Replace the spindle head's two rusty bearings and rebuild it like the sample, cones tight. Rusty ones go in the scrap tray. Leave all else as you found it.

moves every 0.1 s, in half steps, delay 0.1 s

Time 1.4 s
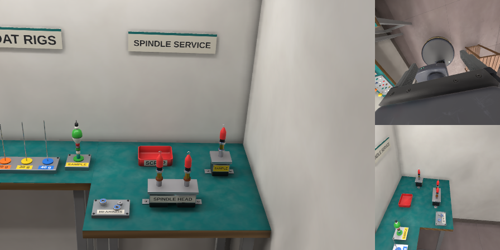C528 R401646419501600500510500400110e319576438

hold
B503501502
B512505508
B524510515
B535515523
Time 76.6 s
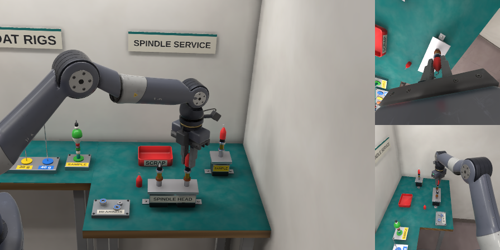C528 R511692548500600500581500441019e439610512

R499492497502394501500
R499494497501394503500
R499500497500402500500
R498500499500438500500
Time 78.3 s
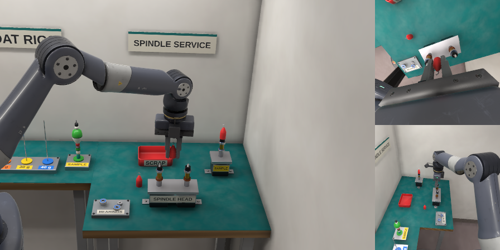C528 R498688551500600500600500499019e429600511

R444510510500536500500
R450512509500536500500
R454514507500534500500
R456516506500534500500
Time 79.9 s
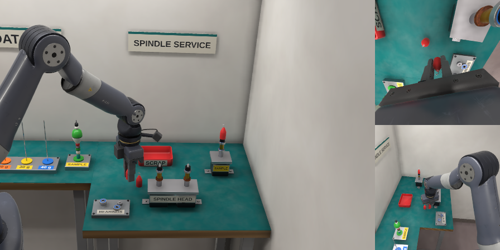C528 R466715557500600500546500411019e421598519

R497544498500518500500
R498534499
R499522497
R501512498
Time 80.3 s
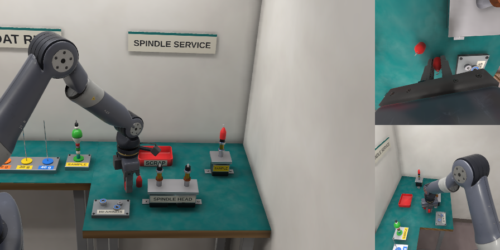C528 R466725557500600499532500405019e424603522

hold
R498500499500500500510
hold
hold
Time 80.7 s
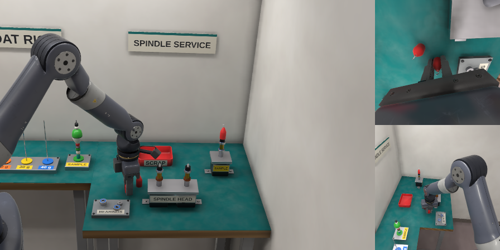C528 R466727558500600500532500405022e425604523

hold
hold
hold
R499490497
R499482497
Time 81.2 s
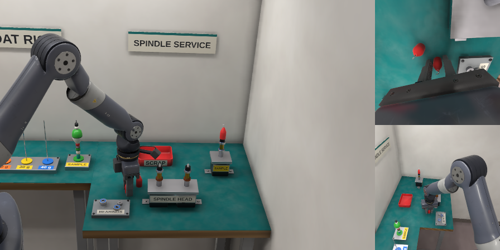C528 R466727558500600499532500405029e425604523

R499468497
R500454500
R500442500
R501436498
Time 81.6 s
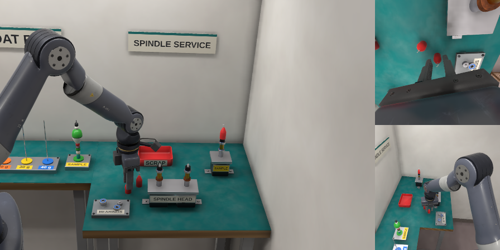C528 R466719558500600500532500405029e422600520

R505422496
R514410492
R533410485
R551416475
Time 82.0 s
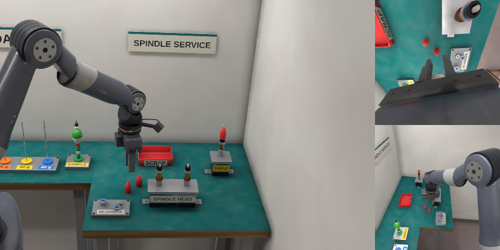C528 R469699556500600500532500405029e416592513

R569432467
R580452462
R577482463
R564506469
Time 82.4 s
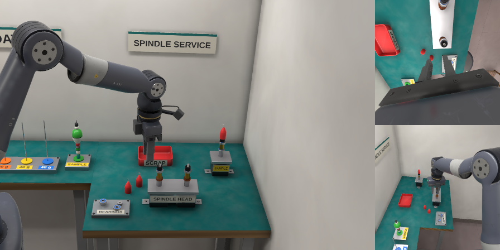C528 R484688549500600500532500405029e419592509

R537528483
R511538493
R498530499
R497516498
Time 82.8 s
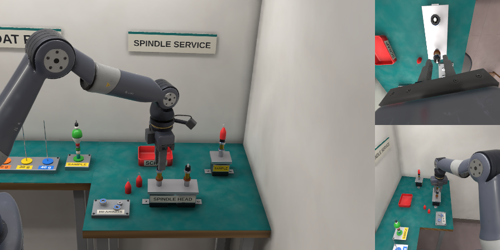C528 R490695546500600499532500405029e426597509

R498506499
hold
hold
R498498499502500501471
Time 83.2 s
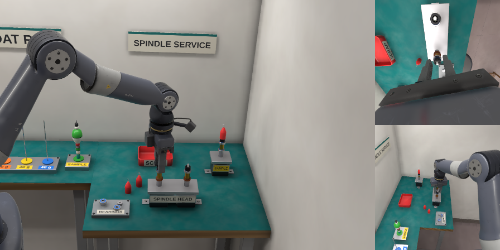C528 R490696546500600499532499405029e426597510

hold
R499498497
hold
hold
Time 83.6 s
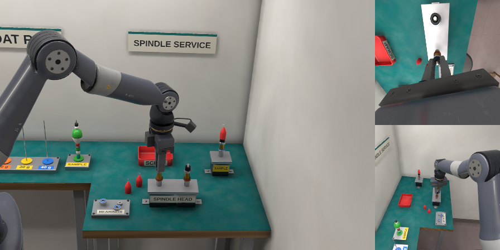C528 R490696546499600500532500405015e426597509

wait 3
R498490499
R498480499
R499466497
R497458501
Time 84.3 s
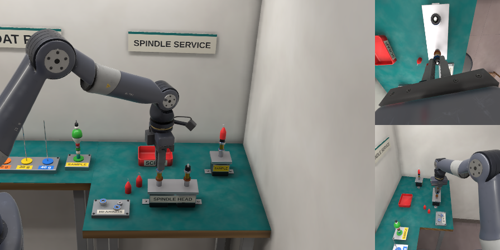C528 R490694546499600500532500405015e426597509

R490466527
R483484555
R479514572
R478540574
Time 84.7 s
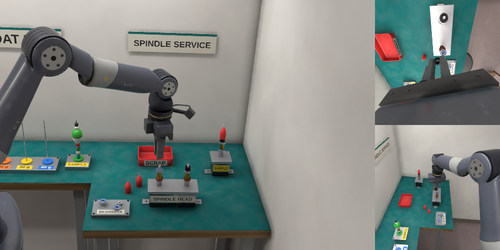C528 R488688553499600500533500405015e424596511

R480562567
R483574551
R488586530501500498500
R492592516
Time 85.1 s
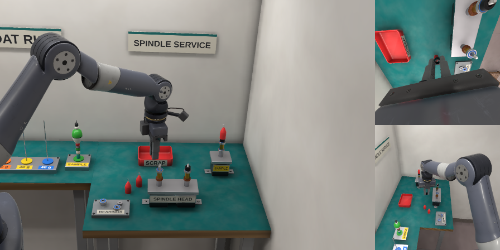C528 R485700567499600500532500405015e426603521

R494588506
R498580499
R499560497
R499540497
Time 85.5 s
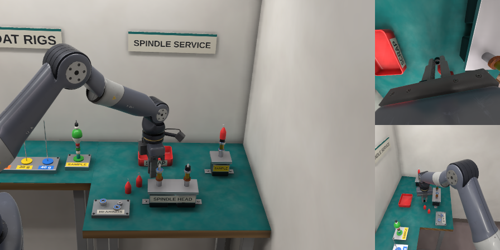C528 R484720570500600500532500405015e431612526

R499522497
R498512496
hold
R498498499500500500511
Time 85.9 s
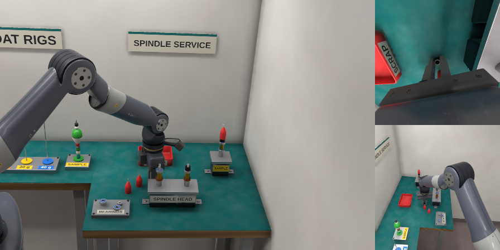C528 R484727570500600500532500405015e433615528

hold
hold
R499498497
hold
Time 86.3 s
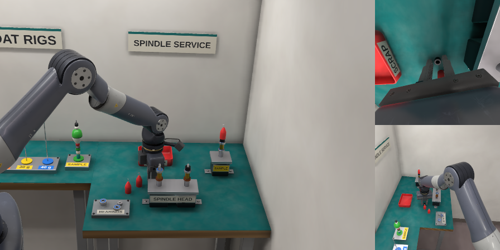C528 R484727570500600500532500405026e433615528

hold
R499484497
R498468499
R498444499
R499424497
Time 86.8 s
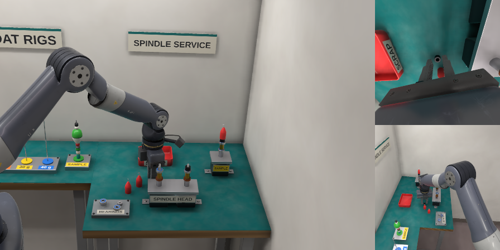C528 R484722570500600500532500405026e432613527

R502406492
R504402486500500500503
R509408470
R513414452500500500505
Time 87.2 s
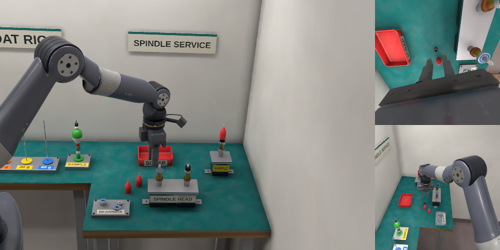C528 R484702568500600500532500405026e427605522

R518428433
R520446421500500500507
R519476423
R516502435
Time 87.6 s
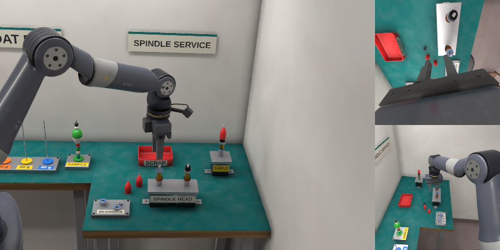C528 R489689553500600500532500405034e424597512

R509528463
R502542485
R499542497
R498532499
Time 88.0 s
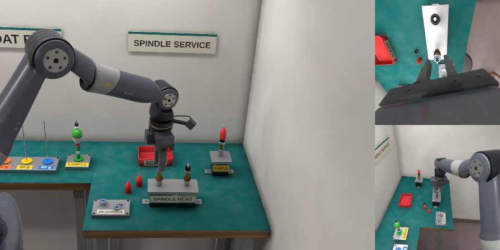C528 R490695546500600500532500405034e426597509

R498520499
R498510499
R498504499
hold
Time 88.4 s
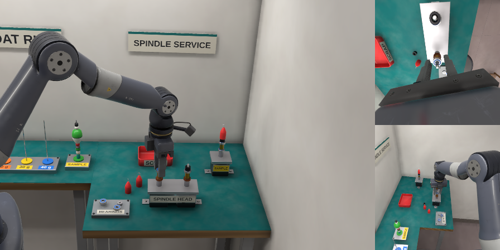C528 R490700546500600500532500405034e427598510

hold
R498498499500500500476
hold
hold
hold
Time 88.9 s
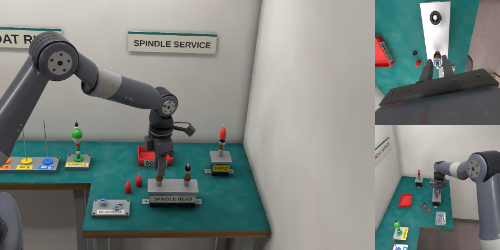C528 R490700547500600500532500405021e427598510

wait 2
R499494497
R499486497
R499482497
hold
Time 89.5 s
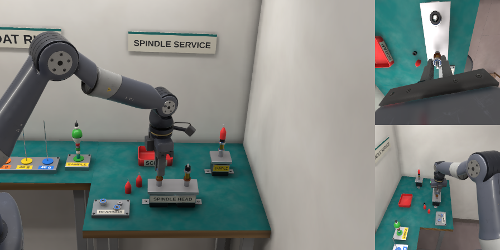C528 R490700547500600500532500405020e427598510

hold
R499480497502454501500
R499478497502406501500
R501480498501392498500
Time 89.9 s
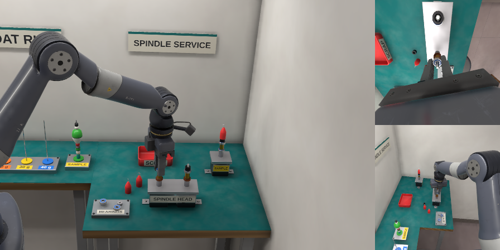C528 R490699546499600500545500411020e427598510

R501482498501390498500
R498482499502390501500
R498482499502390501500
R499484497503390499500
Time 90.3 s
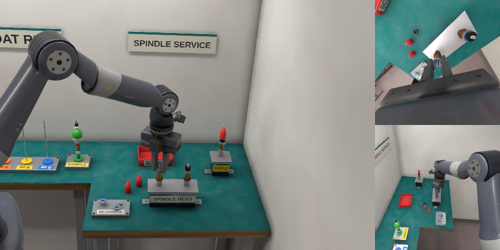C528 R490698546499600500596501473020e427598510

R499484497501406498500
R499484497500482500500
R498474499500564500500
R498472499498602499500
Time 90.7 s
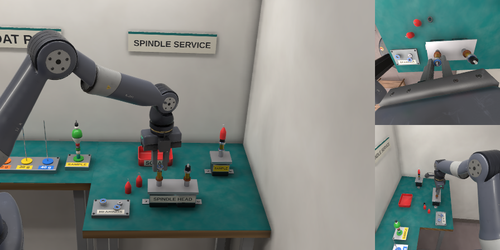C528 R490697546500600500596501526020e426597510

R499476497498610499500
R498492496500610500500
R497506498500610500500
R497504498499610502500
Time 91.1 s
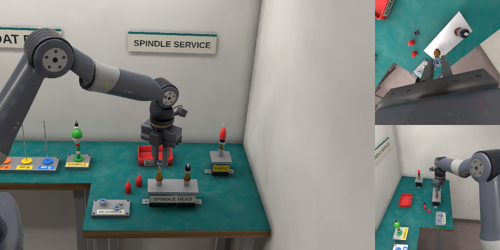C528 R491693546500600500586500449020e425596509

R498498499499600502500
R499492497500564500500
R498490496500522500500
R497482498500504500500
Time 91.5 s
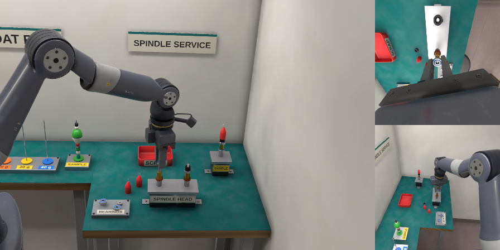C528 R491693547500600500534500406020e425596509

R501480503
R508480526
R515488552
R522512572
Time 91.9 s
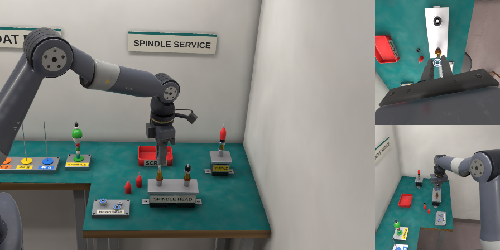C528 R491689549500600500533500406020e425596509

R523538577
R520560571
R515574559
R512586538
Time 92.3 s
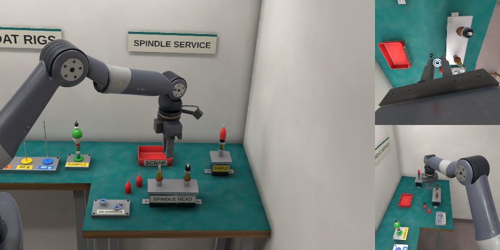C528 R496696565499600499533500406020e432608520

R505592522
R502590508
R500584500
R498564496
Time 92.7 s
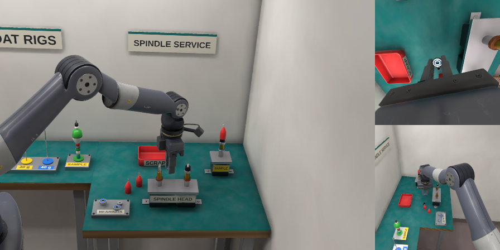C528 R498716571499600500533500406020e438619527

R498540496
R499520497
R499512497
hold
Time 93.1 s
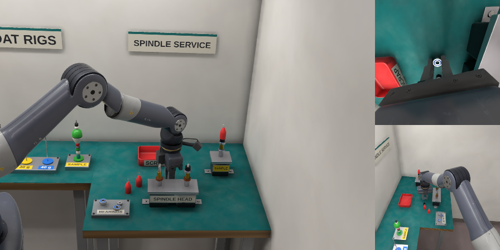C528 R498727571499600500533500406020e440625528

R499500497500500500511
hold
hold
hold
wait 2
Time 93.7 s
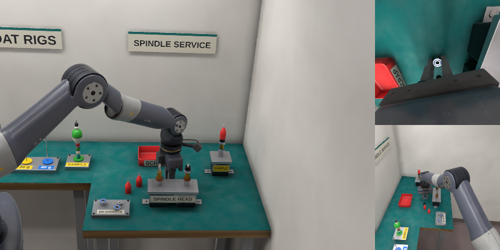C528 R498727571499600500533500406020e440625528

hold
hold
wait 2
R497488501
R497472501
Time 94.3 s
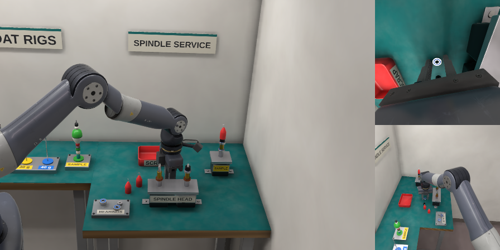C528 R498727571499600500533500406031e440624528

R500444500
R499422497
R498404492
R496398483
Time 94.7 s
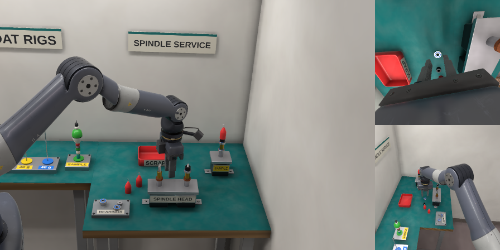C528 R498714571500600500533500406031e438619527

R492402467
R485410448500500500496
R477426430
R475444419500500500495
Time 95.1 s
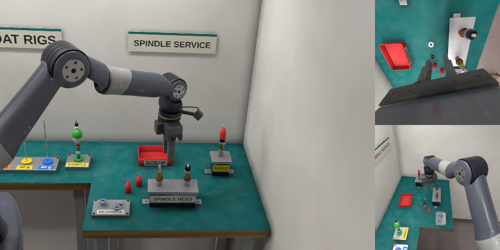C528 R495694563500600500533500406027e431607519

R475474419
R476504431
R487534459
R495554485
